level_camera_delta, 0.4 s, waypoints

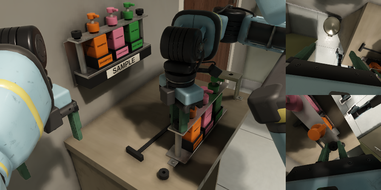R 69 386 465, 0 100 -1, 46 -1 -89, 26. L -195 330 330, 0 100 0, 61 0 79, 110. Base. Camera 1309, -3 54 84, 100 6 0

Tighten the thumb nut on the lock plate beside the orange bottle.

R500500500500509500494 L500500500 B500500500
